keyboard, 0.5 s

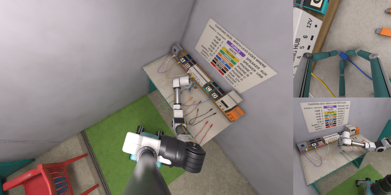R 455 1125 550, 46 86 22, -78 51 -37, 28, tips 0 -20 200, 18 10 200, -18 10 200. Base. Camera 1142, 0 93 36, 100 0 0

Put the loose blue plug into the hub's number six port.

> a1 f4 x28 thumb 0 8 -1 index -7 -5 -2 middle 8 -4 -2
